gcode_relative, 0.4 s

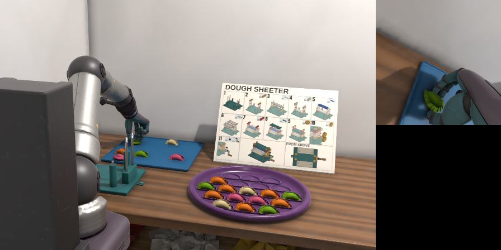R 779 116 21, 0 0 -100, 98 -21 0, 32, tips 15 22 124, 24 69 126, 6 70 125, -10 40 65, -21 39 59. Base. Camera -701 -413 547, 94 20 -28, 22 -98 3

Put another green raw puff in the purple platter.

G91 G1 X-3.9 Y-12.7 Z40.0 A-0.1 B0.1 C-4.6 S15.3
M100 (index) -0.7 -1.4 -0.6
M100 (middle) -0.5 -2.0 -0.9
M100 (ring) 0.5 0.9 -1.7
M100 (little) -0.2 1.1 -1.5
